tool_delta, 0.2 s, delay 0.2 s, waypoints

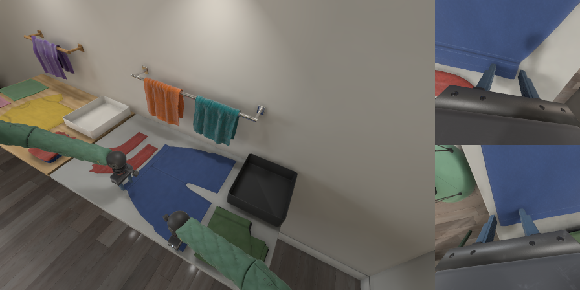R -82 988 346, 0 100 -1, 45 1 89, 49. L -418 989 644, 1 100 0, -45 0 -89, 49. Base. Camera 1011, 6 70 71, 100 -9 0

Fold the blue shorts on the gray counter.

R500500503500500499500 L500499503499500501500 B500500500
